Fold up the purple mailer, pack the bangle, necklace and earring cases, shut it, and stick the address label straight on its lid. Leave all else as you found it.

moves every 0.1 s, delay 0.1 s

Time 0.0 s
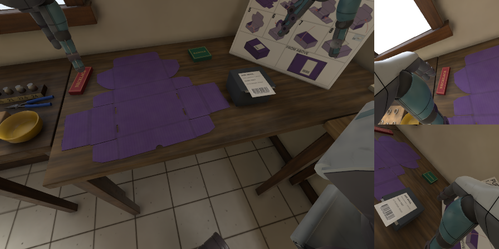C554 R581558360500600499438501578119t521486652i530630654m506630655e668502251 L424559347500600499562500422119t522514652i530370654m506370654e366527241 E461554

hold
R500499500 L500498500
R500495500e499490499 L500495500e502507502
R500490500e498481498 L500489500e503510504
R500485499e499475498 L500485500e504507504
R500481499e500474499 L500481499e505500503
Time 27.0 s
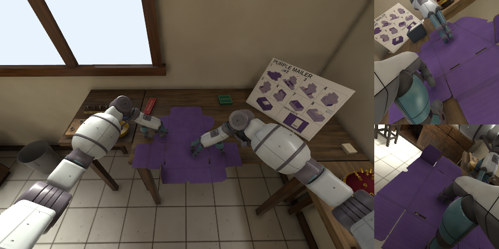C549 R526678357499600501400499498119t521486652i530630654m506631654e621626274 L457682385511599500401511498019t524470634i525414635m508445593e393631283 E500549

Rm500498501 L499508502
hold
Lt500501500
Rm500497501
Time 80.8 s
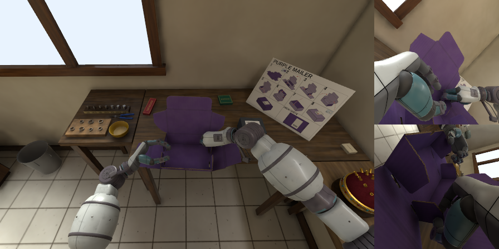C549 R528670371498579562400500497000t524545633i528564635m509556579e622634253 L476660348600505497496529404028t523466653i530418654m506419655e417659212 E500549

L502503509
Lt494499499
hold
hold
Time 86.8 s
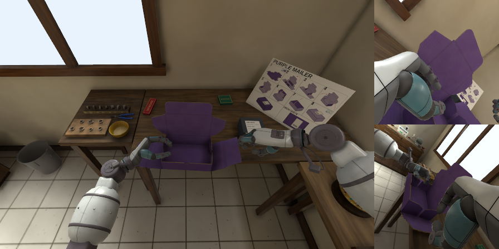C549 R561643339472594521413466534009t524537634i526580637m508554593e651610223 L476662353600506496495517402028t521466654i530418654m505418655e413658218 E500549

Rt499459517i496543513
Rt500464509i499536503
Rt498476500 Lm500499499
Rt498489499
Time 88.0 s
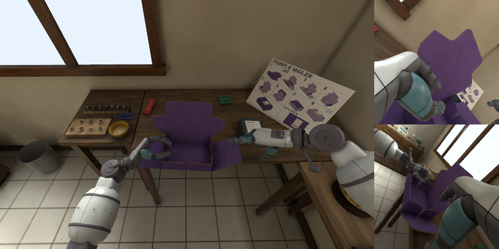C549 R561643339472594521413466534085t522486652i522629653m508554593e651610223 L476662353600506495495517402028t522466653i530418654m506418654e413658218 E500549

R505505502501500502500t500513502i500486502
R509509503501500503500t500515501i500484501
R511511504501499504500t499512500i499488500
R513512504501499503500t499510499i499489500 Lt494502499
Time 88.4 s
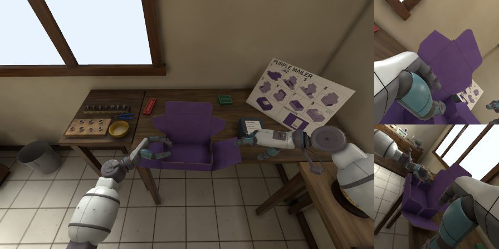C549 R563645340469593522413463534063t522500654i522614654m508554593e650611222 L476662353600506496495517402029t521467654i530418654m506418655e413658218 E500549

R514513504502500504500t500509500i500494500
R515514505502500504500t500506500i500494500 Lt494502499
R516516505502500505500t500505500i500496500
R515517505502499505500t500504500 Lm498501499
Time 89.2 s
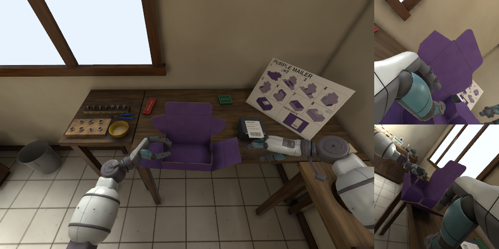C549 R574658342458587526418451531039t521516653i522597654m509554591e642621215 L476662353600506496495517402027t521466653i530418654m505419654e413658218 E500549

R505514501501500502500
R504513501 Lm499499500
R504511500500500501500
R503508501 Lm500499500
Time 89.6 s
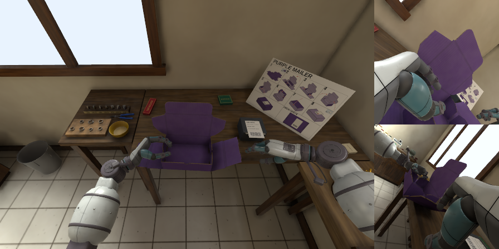C549 R576663343456585527419449530044t521514653i521602654m509554593e639624214 L476662353600506496495517402028t521466653i530418654m505419654e413658218 E500549

hold
Lm500499501
hold
hold
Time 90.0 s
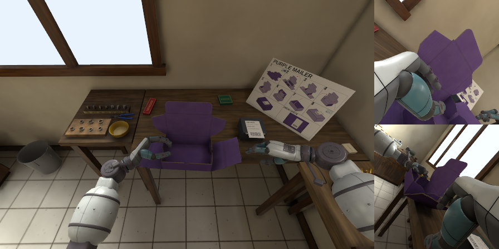C549 R577663343456585527420449530044t521514653i521602654m509554593e639625214 L476662353600506496495517402028t522466653i530418654m506417655e413658218 E500549

Lm499500500
R499502501500499500500
R495511501500498501500
R491519502501496502500
R485516503501495502500 Lt493502500
R482504506501495502500
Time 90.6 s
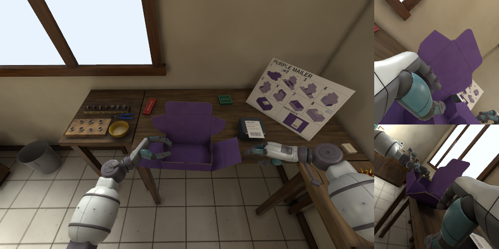C549 R574668343453584526419447526044t521514653i521602654m509554593e636628217 L476662353600506495495517402028t522466653i530418654m506418655e413658218 E500549

R478493506500495501500
R476485506500494500500e502498517
R472479507500493500500 Lm498501499
R468476509500491500500 Lt494502499
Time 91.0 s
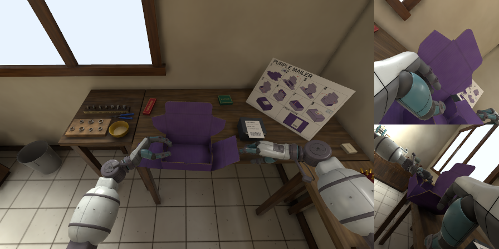C549 R565664345450584523418446520044t521514653i521602654m509554593e635629224 L476662353600506496495517402028t521466654i530418654m506418655e413658218 E500549

R464477511500488501500
R461480512500486502500 Lm499500500
R461486512500487502500
R462491511499489501500
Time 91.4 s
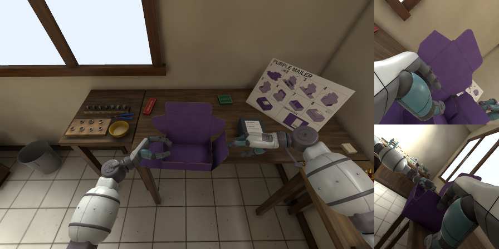C549 R550656348446583515417445506044t521514653i521602654m509554593e631631239 L477662353600506496495517402027t521465653i530418654m505419654e413658219 E500549

R464495507
R465499505500498500500 Lm499499501
R468506502i500502500 Lt494503500
R471512502
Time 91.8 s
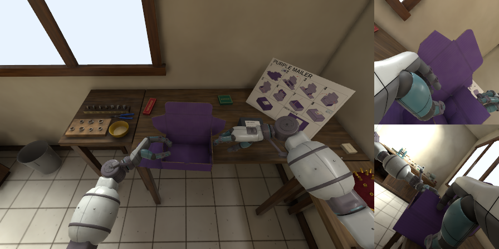C549 R536654351445583510417444500043t521514653i521601654m509554593e625635246 L476662353600506496495517402027t521465653i530418654m505419654e413658218 E500549

R475517502500500499500i500503501 Lm500499500
R478521502500500498500
R483523502500500498500 Lt494504500
R488524501500501498500e494504501
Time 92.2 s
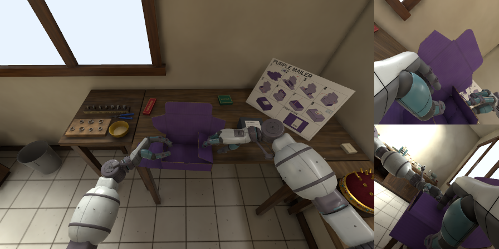C549 R527661351446583510416446500044t521514653i521603655m509554593e619638248 L476662353600506495495517402027t521465653i530418654m506418654e413658218 E500549

R494516501500501498500e498502501 Lt494504500
R498508501i500500499
hold
hold
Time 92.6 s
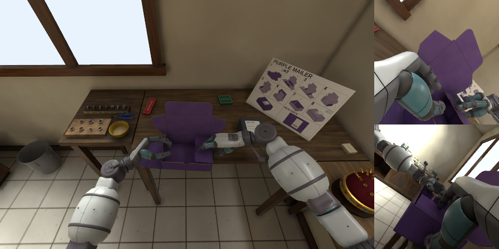C549 R524666351447584511415447500045t521514653i521604655m509554593e619639248 L476662353600506495494517402027t521465653i530418654m506418654e412658218 E500549

Ri500499500
Lt494504500m499500500
R497501499499500496500t500504500
R491501496499501490500t500505500
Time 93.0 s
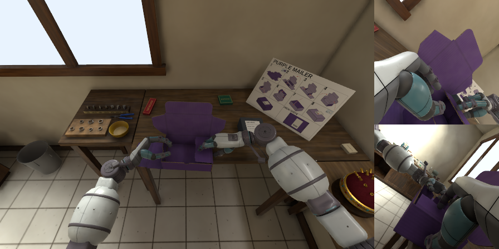C549 R524666351447584511415447500045t521514653i521604654m509554593e619639248 L476662353600506495494517402027t521466653i530418654m506418654e413658218 E500549

R488502496499501484500
R491504498499501482500t500504500
R495505501499501482500t501505500i501494500
R496506502499502483500t501506500i501494500m500500498
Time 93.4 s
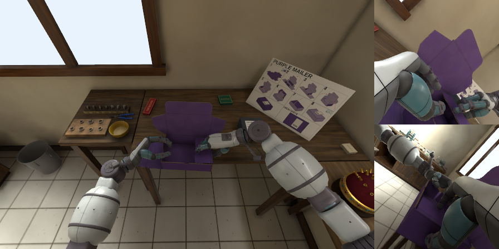C549 R522667349467594510406466502041t521517653i521603654m509554593e622634254 L476662353600506495494517402028t521466653i530418654m506418654e413658218 E500549

R497506502499502483500i500494500m500500497 Lm498500500
R498505501499501484500t501506500i500495500
R499504502499501485500t501506500i500495500m500500498
R500504502499501487500t501506499i500495500m500500498 Lm499500500
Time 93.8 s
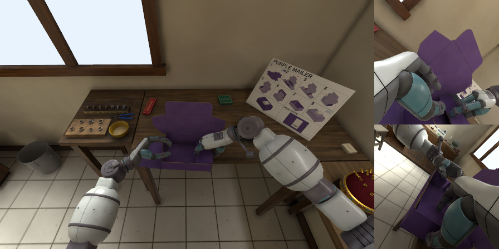C549 R522669350486599509401486504035t521520653i522598654m509554590e622632260 L476662353600506495494517402028t521466653i530418654m505418654e413658218 E500549

R500504502499501488500t501506499i500495500
R500503501499501489500t501505499i500494499
R500502501500501490500t501504500
R501502501500501491500t501504500i501494500
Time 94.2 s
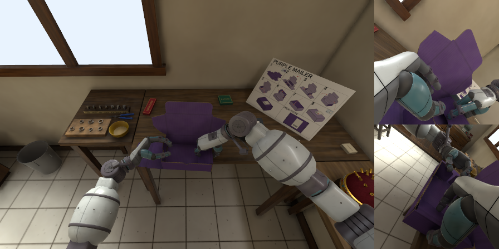C549 R523671350505600508400505506029t522525653i521595654m509554588e620630267 L476662353600506495494517402028t521466653i530418654m505418654e413658218 E500549

R502502501500501493500
R503502501499501494500t500504500i500495500
R503502501499501495500i500494499
R503501501499500496500t500504499
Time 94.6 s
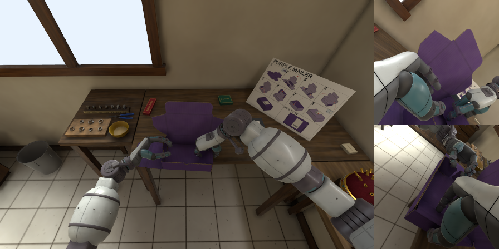C549 R524671350514599508401513507025t522528653i522593655m509554588e619629269 L477662353600506496495517402028t521466653i530418654m505418654e413658218 E500549

R502501501500500497500i501494499
R503500501 Lm500501500
hold
Lt494503500
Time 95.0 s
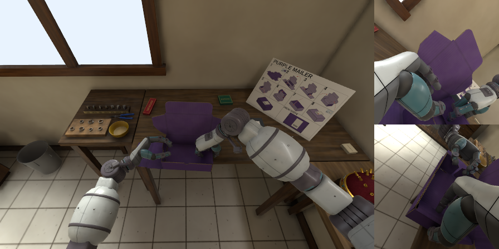C549 R525671350518598508402517507020t522532652i522591654m509554588e619629271 L477662353600506496495517402028t521466653i530418654m506418654e413658218 E500549

R501501501i500495500
Rt499501501 Lm499500500
hold
Rt500502500i501495499
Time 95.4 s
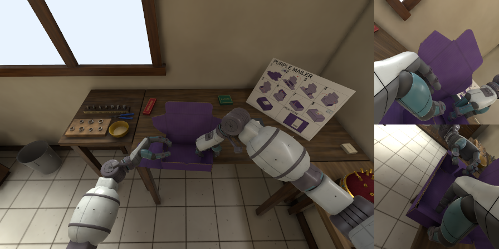C549 R525671350518598508402517507019t522532652i522590654m509554588e619629271 L477662353600506495494517402028t521466653i530418654m506418655e413658218 E500549

Rt500503499i501494499
R500501501 L500501501500500500500t494502500
Rt500502500
hold
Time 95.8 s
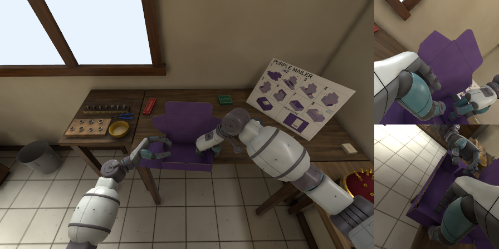C549 R525671350518598507402517507016t522534652i522588654m509554588e619629270 L476662353600507495494517402029t520467654i530418654m506418655e412658218 E500549

Rt500503500i500495500
Rt500504499i500494499m500500499 Lt497500499m500499500
Rt500506499i501493499
R501501499t500507499i501491499 L500506499499500498500t498499499
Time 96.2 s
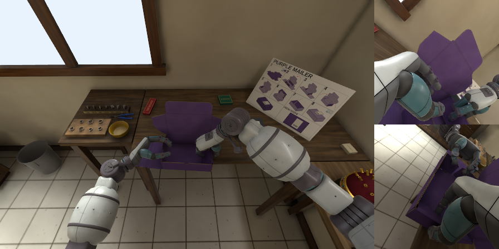C549 R525671350518598508402517507016t522534652i522586654m509554588e619629270 L476662353600507496494517402029t519468653i530418654m505418654e412658218 E500549

R501501498t500508499m500500499 L500508499
R501501498t500509498i501491498 L501508499
R500501499t501511498i501490498m500501498 L501507499t497500500
Rt501512497i501490498
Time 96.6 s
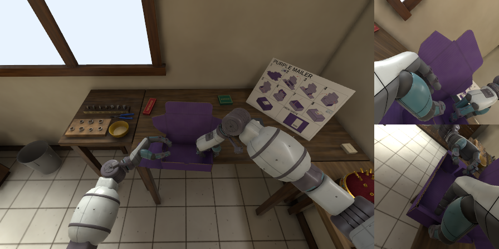C549 R525671349518598508402517507010t521537652i523582654m509554587e620629270 L476662353600506496495516402027t522465653i530418654m506417655e413658218 E500549

Rt502512497i501491498
Rt502514497i501491498m500500499 Lm499501500
Rt502515496i501491498 Lt495502500
R499501500500499501500t502516496i501490498m500500499 L500506500
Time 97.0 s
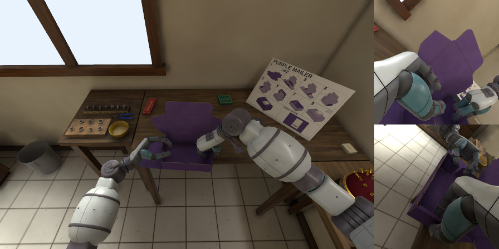C549 R525671349518598508402518507007t522539652i524578653m509555585e620629270 L476662353600506496495517402027t522465653i530418654m506417655e413658218 E500549

R500502500500499502500t503517495i502488497m500500499 L500506500499500498500t494503501m499501500
R502502500500499505500t503518494i502487496m500500499
R504503500500499508500t502519494i502485495m500500498
R506503500500499511500t503519494i503484495
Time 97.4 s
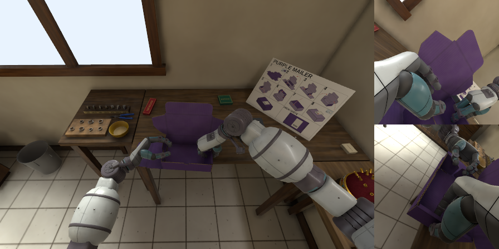C549 R526671349513599508401513506005t522541652i524578654m509555584e622629267 L476662353600505496495517402028t522466654i530418654m506418655e413658218 E500549

R507503500500499513500t503519494i503483495 Lt494502499
R507504500501499514500t503519494i503482494
R507504500501499515500i503479493m500500499 Lm498501499
R506504500501499513500i503477492 Lt493503499
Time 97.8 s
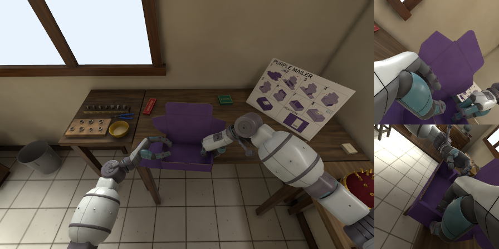C549 R528671349496599509400495505002t522545651i523580655m509555582e626629260 L476662353600505496495517402027t522465653i530418654m506418655e413658218 E500549

R505503501500499510500
R504503501500499506500t504516495i504474491m500501499
Ri505473490m500501498 Lt493504500
Rt504516494i505471489 Lm499500501
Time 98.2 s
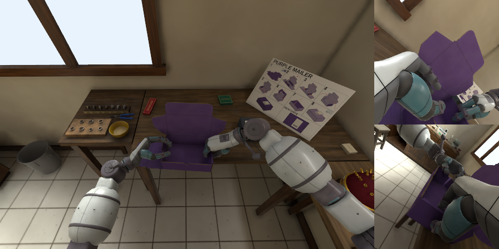C549 R528671349484598510401483504000t521548650i523581655m509555582e627630256 L476662353600505496495517402026t522465653i530418654m506419654e413658218 E500549

hold
Rt504517494i505470489 Lt493504500
Lm499500500
hold
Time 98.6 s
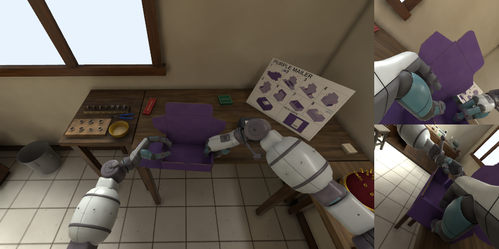C549 R529671349483598510402483504000t522549650i524577654m509556580e627630256 L476662353600505496495517402027t522466653i530418654m505419655e413658218 E500549

hold
R496502500499501488500t504518493i504476490m500500499 Lm499499500
R492502500498502476500
R490501501498502472500 Lt492504500
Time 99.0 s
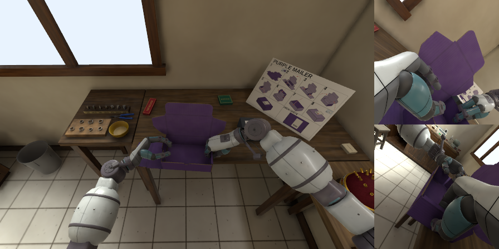C549 R528671349488599509401488504000t522550650i524574653m509556580e627629258 L476662353600505496495517402027t522466653i530418654m505419655e413658218 E500549

R492502501498502476500
R496502501499502485500 Lm500499500
R499502500500501495500t504522491i504479491 Lt492503500
R503502500500499507500
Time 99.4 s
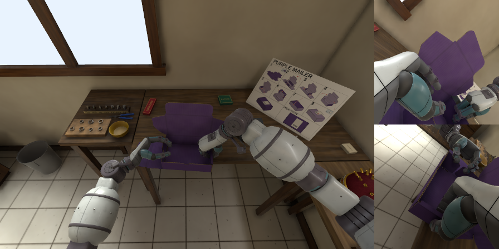C549 R528671349520598507402520507000t523547651i524571653m509556579e622627270 L476662353600505496495516401028t522466653i530418654m506418654e413658218 E500549

R505503500500498516500
R507503500501498521500
R506503500501498522500 Lm499500500
R505503500501498518500 Lt492502499
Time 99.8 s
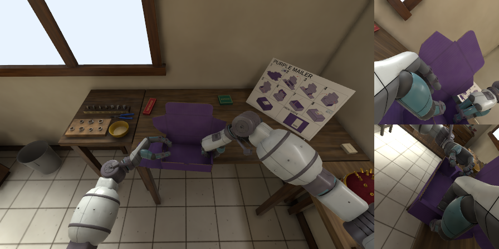C549 R528671349499600509400498505000t523549651i525572653m509556579e627628261 L476662353600505496495516401028t522466654i530418654m506418654e413658218 E500549

R503503501501499513500
Rt504519492i504477490
R500502501500500503500
hold
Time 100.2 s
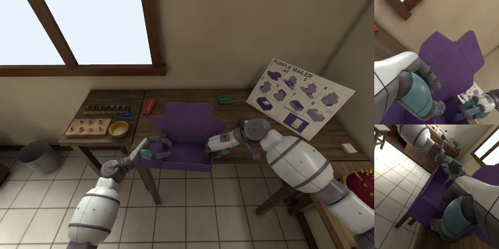C549 R529671349484598510401483504000t524550650i526573654m509556579e628628257 L476662353600505496495516401027t521465653i530418654m506418654e413658218 E500549

hold
hold
R499503500500500498500t502513495i501480492
R498505500499500496500t502510497i500484494
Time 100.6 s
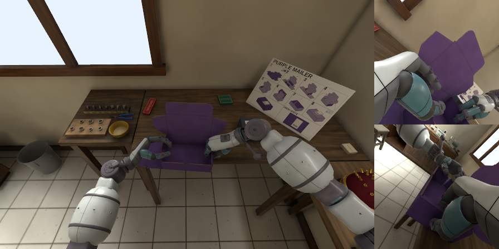C549 R529671349483598510402483504000t524550650i526573654m509556579e628628257 L476662353600505496495516401027t521466653i530418654m506418654e413658218 E500549

R498509500t502507498i500486495 Lt492504499m499501500
R499513501t503506499i501489496
R500517501t503505499i501491497 Lt492504500
R500518501t499506498i501492498
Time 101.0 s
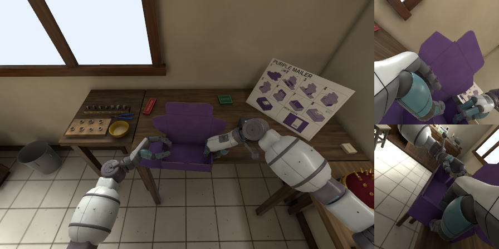C548 R528673350486599510401486504000t524547651i524572653m509556578e627629258 L476662354600505495495516401027t521465653i530418654m506418655e413658219 E500549

R500518501i501493498
R501518501t498506498i501494498 Lt492505500m499500500
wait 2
Ri501495499 Lt492506500
hold
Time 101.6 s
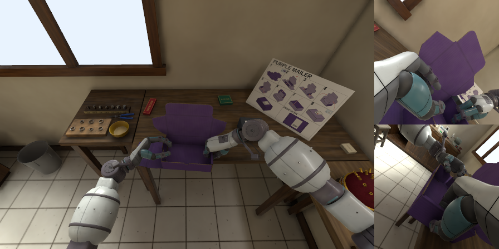C548 R528673350486598510401486504000t524546651i525572653m509557576e627629258 L476662354600505495495516401026t521465653i530418654m506418655e413658219 E500549

Rt499506499
Lt492507500
hold
Rt499503499i500498499m500500502 L502507501
Rt500500499i500501500m500500501 L505507501
L508506501t492508500
Rt500500499i500501500 L510506501
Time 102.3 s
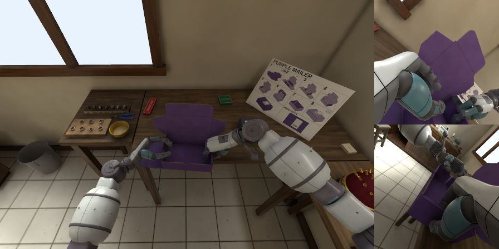C548 R528673350486598511401486504000t524544652i525572653m509557575e627629258 L478662353600505495495516401027t521466653i530418654m505418655e414658219 E500549

Rt500499500i500501500 L510507500m500499500
Rt500499500i500502500m500500502 L508507500
R502512499498501499500t499494501i499506501m500500503 L505506501
R500504497498502498500t498487501i498511501m500496509 L504504502t492504500
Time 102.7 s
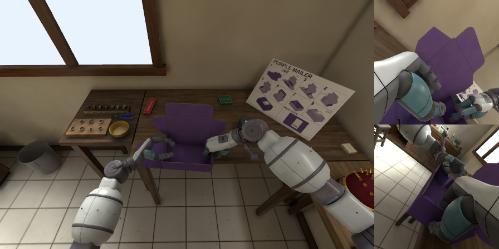C548 R528673350487599511401486504003t524542652i524575653m509557575e627629258 L480662353600505495495516401031t521469654i530418654m506417655e415658219 E500549

R499498496498502497500t498486501i498511501m499498512 L503500501t492503500
R498493497499501495500t499491501m499496517 L502495500t492501499
R498492499499501493500i499504501m499501517 L498489500501500499500t494499499m500501500
R497492501499501491500t500499500m499502515 L492484500502500501500t498498499
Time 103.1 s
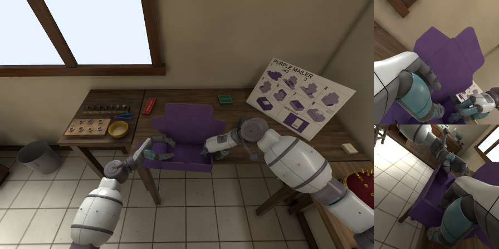C549 R528670347493599509400493506020t522529653i522586654m508553592e628627259 L480659352600505495495516401033t514471653i530418654m506418655e414658217 E500549

R498490500499501492500m500502503 L484485498504500505500t505496500
R499483500m500500496 L477491495508500512500t507496500
R500473501m500500495 L470496492513501518500
R499464504500500499500m500499497e499493514 L466499490516501522500t503498500
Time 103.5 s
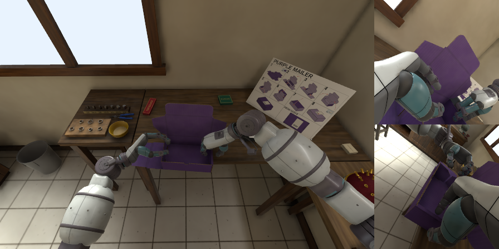C549 R528663348501600509400500507021t522529653i522587655m508555594e628625264 L472655351598520497491526404029t520467653i530418654m506418655e405655216 E500549

R499463509500500498500 L464501489517501523500
R497470513500500498500 L464501489517501524500t501499500
R498482512500500498500 L464501489518501525500
R498493506 L465502489518501525500
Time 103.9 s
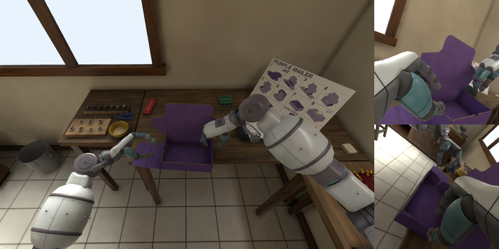C549 R527650353503599510400502507020t522529653i522586655m508554593e626622271 L457656347586551505478544413028t521466653i530418654m506418654e392650212 E500549

L467502489516501523500
L470501490515501521500
L475501491513501518500
L480502493510501515500
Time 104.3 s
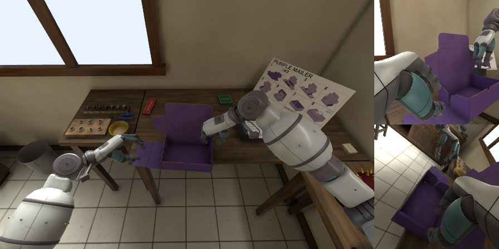C549 R527649353504599510400503507020t522529653i522586655m508554593e626622272 L444657344567572518463553424028t521466653i530418654m506418654e384644206 E500549

L487502495506501510500
L494502497
L499502499
hold
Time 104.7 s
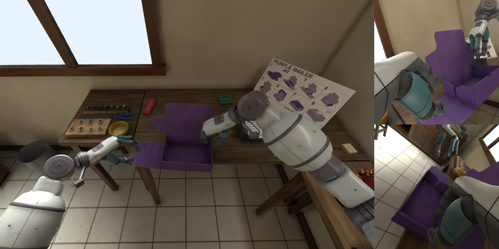C549 R527649353504599510400503507020t522529653i522586655m508554593e626622272 L440657343561577522457554427028t521466653i530418654m506418654e382642204 E500549

L500501500500500500500
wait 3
R500501499
hold
R500501499
hold
hold
Lt500501501i500498501
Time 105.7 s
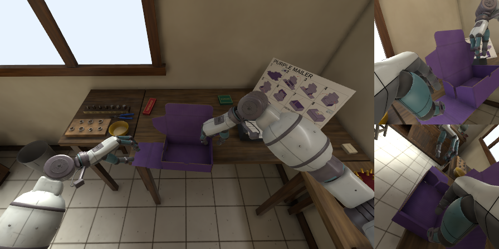C549 R527649353504599510400503507020t522529653i522586655m508554593e626622272 L440657343561577522457554428028t521466653i530418654m506418654e382642204 E500549

Lt500511502i499486503m500510493
Lt500527503i496472503m501525471
Lt500538500i493460499m502527450
Lt500536496i493470496m502515455
Lt500524495i497480495m501501470
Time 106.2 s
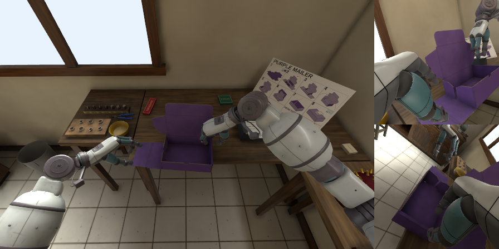C549 R527649353504599510400503507020t522529653i522586655m508554593e626622272 L440657343561577522457554428062t521497656i525383657m507446615e382642204 E500549

Li498492497m501500486
Lt500505499m500501493
Lm500501496
hold
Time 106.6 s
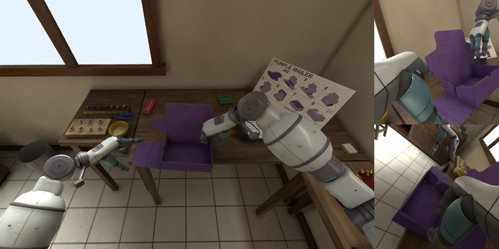C549 R527650353504599510400503507020t522529653i522586655m508554593e626622272 L440657343561577522457554428084t521514652i522374654m508446594e382642204 E500549

hold
L500502497503501499500t501497501i500503501
L500504495507502498500t500494502i499506501
L499506493510503498500t500491501i500509500
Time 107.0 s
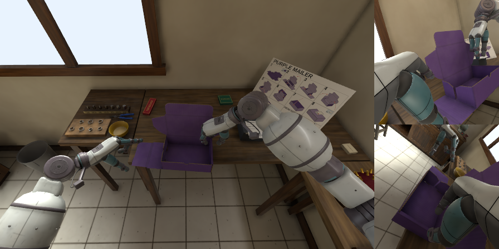C549 R527650353504599510400503507020t522529653i522586655m508554593e626622272 L440657342561576523457556429082t521513652i522376655m508446593e382643203 E500549

L499505492512503498500t500489501i500510500
L499507491513504497500t500489500i500509499
L499508489514505496500i500509500
L499508489516506496500t500495499i500510500
